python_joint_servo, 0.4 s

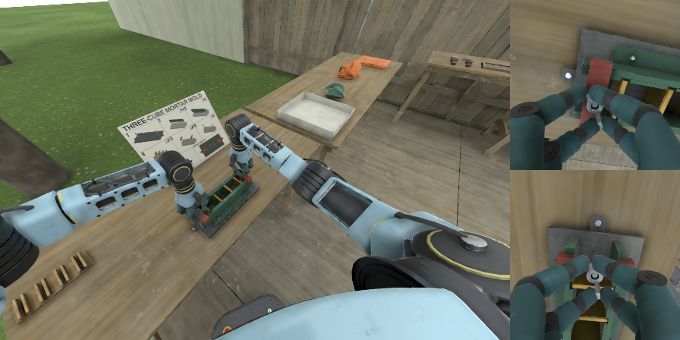R joints 56 9 -40 54 38 -98 169, 594 -150 97, 0 0 -100, -81 -59 0, 0, tips 19 -11 129, 19 4 129, -19 11 130, -19 -4 129. L joints 80 23 -97 87 81 -79 -164, 479 57 98, 1 0 -100, 64 -77 0, 0, tips 19 2 129, 19 -14 130, -19 -2 128, -19 14 130. Torso joints 782. Base. Camera 126 -28 641, 62 -24 -75, -36 -93 0
right.servo_j([0.985, 0.161, -0.700, 0.934, 0.659, -1.712, 2.950])
right.gripper.move(0.000)
right.move_thumb(0.019, -0.011, 0.129)
right.move_index(0.019, 0.004, 0.129)
right.move_middle(-0.019, 0.011, 0.130)
right.move_ring(-0.019, -0.004, 0.129)
left.servo_j([1.394, 0.397, -1.689, 1.521, 1.408, -1.375, -2.869])
left.gripper.move(0.000)
left.move_thumb(0.019, 0.002, 0.129)
left.move_index(0.019, -0.014, 0.130)
left.move_middle(-0.019, -0.002, 0.128)
left.move_ring(-0.019, 0.014, 0.130)
torso.move(0.782)
base.move(0.000, 0.000, 0.000)

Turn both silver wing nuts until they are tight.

right.servo_j([1.009, 0.178, -0.755, 0.923, 0.714, -1.696, 2.541])
right.gripper.move(0.029)
right.move_thumb(0.019, -0.027, 0.131)
right.move_index(0.019, 0.026, 0.131)
right.move_middle(-0.019, 0.027, 0.130)
right.move_ring(-0.019, -0.026, 0.130)
left.servo_j([1.379, 0.398, -1.664, 1.520, 1.394, -1.396, -2.483])
left.gripper.move(0.030)
left.move_thumb(0.019, 0.020, 0.129)
left.move_index(0.019, -0.033, 0.130)
left.move_middle(-0.019, -0.025, 0.130)
left.move_ring(-0.019, 0.032, 0.130)
